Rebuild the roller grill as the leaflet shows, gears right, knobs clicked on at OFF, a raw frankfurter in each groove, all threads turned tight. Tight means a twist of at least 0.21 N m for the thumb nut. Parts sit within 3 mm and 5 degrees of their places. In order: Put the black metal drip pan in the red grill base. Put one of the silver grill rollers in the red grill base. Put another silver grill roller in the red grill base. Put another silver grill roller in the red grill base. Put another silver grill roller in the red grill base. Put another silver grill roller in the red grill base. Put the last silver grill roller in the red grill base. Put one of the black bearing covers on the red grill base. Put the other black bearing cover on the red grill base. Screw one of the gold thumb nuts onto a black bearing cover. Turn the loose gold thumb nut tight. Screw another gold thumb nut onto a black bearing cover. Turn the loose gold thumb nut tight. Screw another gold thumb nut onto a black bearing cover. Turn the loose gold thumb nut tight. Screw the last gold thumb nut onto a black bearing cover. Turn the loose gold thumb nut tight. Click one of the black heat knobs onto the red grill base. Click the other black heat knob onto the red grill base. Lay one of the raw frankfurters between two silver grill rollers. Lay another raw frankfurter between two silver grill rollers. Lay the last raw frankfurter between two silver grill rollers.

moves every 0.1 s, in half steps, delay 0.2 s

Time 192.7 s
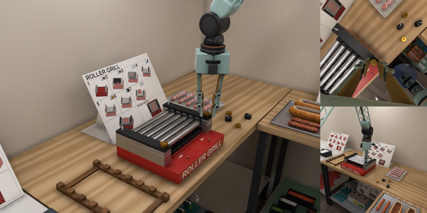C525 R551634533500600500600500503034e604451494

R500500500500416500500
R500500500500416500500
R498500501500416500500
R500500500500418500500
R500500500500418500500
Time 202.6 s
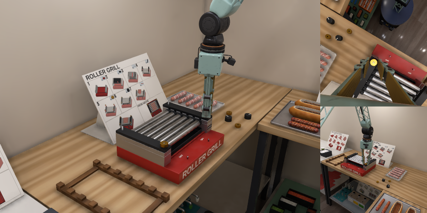C525 R551634533500600500474500403034e604451494

hold
hold
R500502500
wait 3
R502500499500464500500
R502500499500430500500
R500500500500414500500
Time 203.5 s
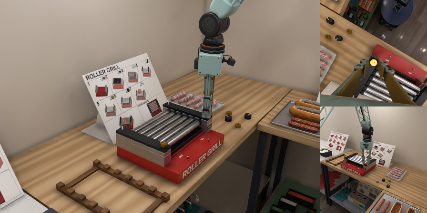C525 R551634533500600500474500404034e603452494

R500500500500414500500
R500500500500414500500
R500500500500414500500
R500500500500414500500
R500500500500414500500
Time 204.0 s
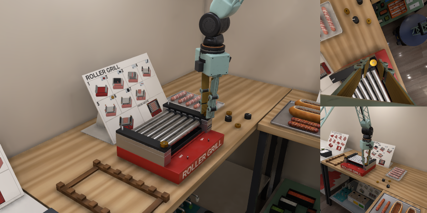C525 R551634533500600500543500410034e603452494

R500500500500414500500
R500500500500420500466
R500500500500448500500
R500500500
hold
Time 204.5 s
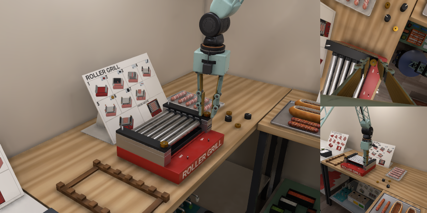C525 R551634533500600500594500466033e603451494

R500500500500504500500
R500500500500522500500
R500500500500536500500
R500500500500530500500
R500500500500516500500
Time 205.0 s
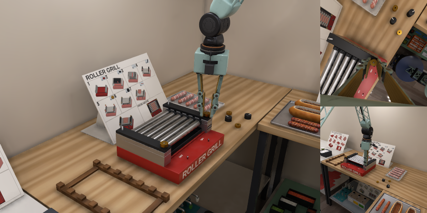C525 R551634533500600500595500470025e603452494

hold
hold
R500500500500504500510
hold
hold
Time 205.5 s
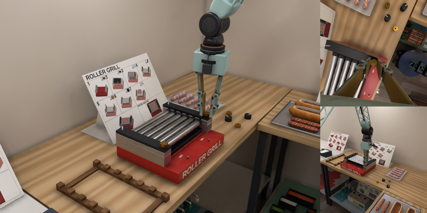C525 R551634533500600500591500459025e603452494

hold
hold
hold
R500488500
R501474502
R505456503500496500500
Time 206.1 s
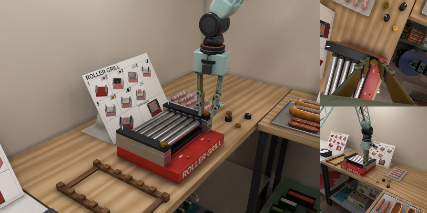C525 R551634533500600500590500457036e603452494

R511450507500488500500
R520456514500470500500
R532474522499454498503
R543502532499438498503
R548522538499430498500
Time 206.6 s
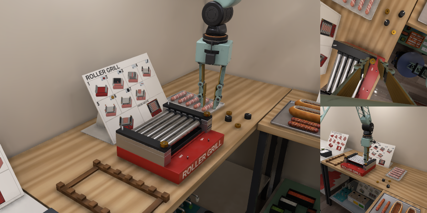C525 R552625534500600501593501463036e610445491

R552532540500428500500
R552536540502428499500
R554536538502426499504
R554536538502424499500
R555534540502424499500
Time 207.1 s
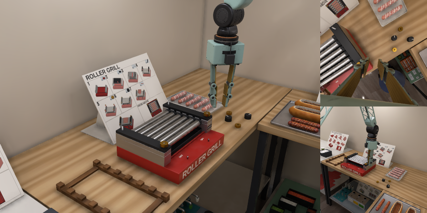C525 R564628542499600499598501520036e615447499

R554534538502424499500
R552534540502426499500
R552536540502426499500
R552536537503428500500
R550540537503430500503
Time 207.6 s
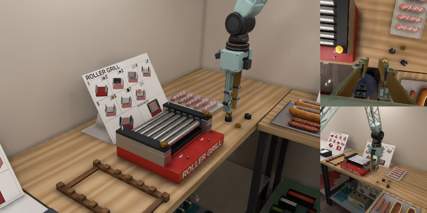C525 R578637552499600499563501578040e619451510

R543542532503442497500
R532540525503454497500
R519532513502472499500
R510522505502488499500
R501512502
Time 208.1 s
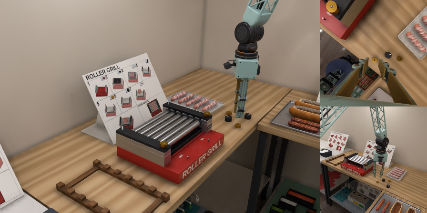C525 R591648562500600499504501600043e622458522

hold
hold
hold
hold
hold
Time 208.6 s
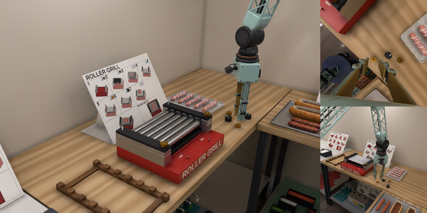C525 R592652563500600499499501600043e621460524

hold
R499512498
R499526498
R499542498
R500548500
R500540500
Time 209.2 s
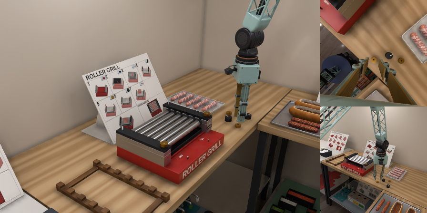C525 R592653563500600500499500600043e620461525

R500528500
R500512500
hold
hold
R500500500501500502460
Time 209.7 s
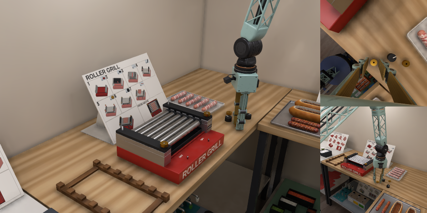C525 R592663563500600499499501600043e616468529

R500500500501500502460
R500500500500500500460
R500500500500500500470
hold
hold
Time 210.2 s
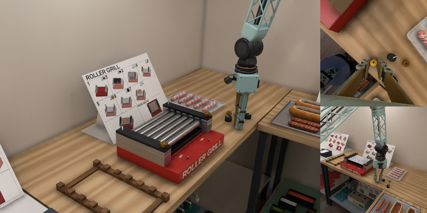C525 R592663563500600500499500600025e617468529

R500500500
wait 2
R500488500
R500472500
R500446500
R500424500
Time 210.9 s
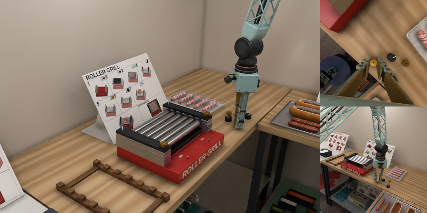C525 R592661563500600500499500600025e617467529

R499402498499498498500
R496392498
R482400491497490497500
R463420481497478497500
R433446468499460498500
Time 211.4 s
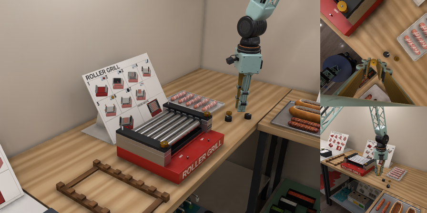C525 R591639562499600501498499600025e625453517

R408466457499446498500
R391484446499434498500
R383492442498430501500
R380494439498428504500
R377494439497426505500
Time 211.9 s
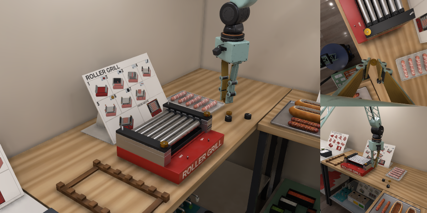C525 R570628552502600501455500589025e619447504

R377494439497426503500
R377494439497428503500
R377496439498428504500
R377496439497428505500
R377494439497426505500
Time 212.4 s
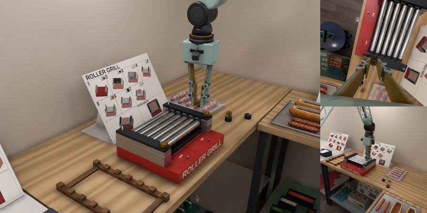C525 R539626537503600501410502543025e602452493

R377496439498426504500
R379494441498428504500
R377496439498428504500
R377494442498428504500
R379496441498428504500
